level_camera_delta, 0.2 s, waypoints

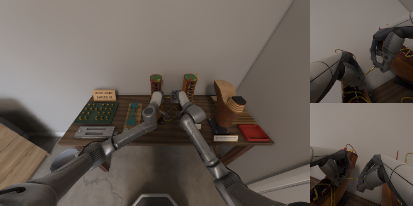R 114 462 570, -47 60 65, -1 -73 68, 0, tips 19 46 122, 19 58 124, 7 49 69, -11 46 61. L 56 475 584, 30 63 72, -6 76 -64, 0, tips 18 -45 124, 19 -58 126, 7 -47 80, -11 -43 71. Base. Head 0 42. Camera 615, 0 67 74, 100 0 0

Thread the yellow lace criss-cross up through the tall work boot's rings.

R500500500t501504498i500496498m500500500r500500500 L495501501500500500501t501491496i501510495m500500497r500500497 B500500500
